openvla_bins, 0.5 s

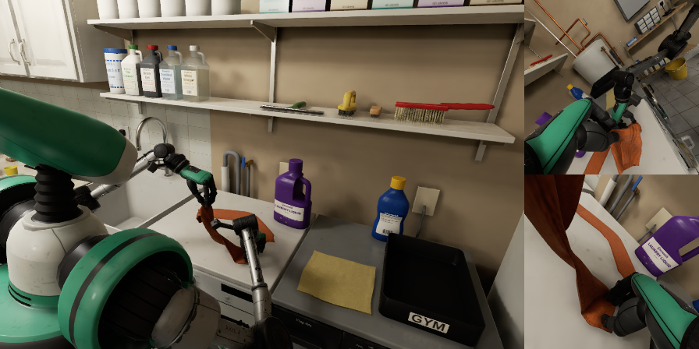R -49 287 1013, -4 92 39, 20 -37 91, 23, tips 15 27 125, 21 65 125, 4 65 125, -12 66 122, -28 68 109. L -189 97 956, 21 93 30, -94 10 34, 0, tips 15 -40 125, 22 -54 127, 5 -54 126, -13 -47 121, -28 -49 109. Base. Camera 1510, 3 -93 -37

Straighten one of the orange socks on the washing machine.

128 129 125 127 142 134 61 128 129 128 128 128 128 128 128 128 128 128 128 128 128 128 127 136 160 130 128 134 1 128 128 128 128 128 128 128 128 128 128 128 128 128 128 128 128 128 128
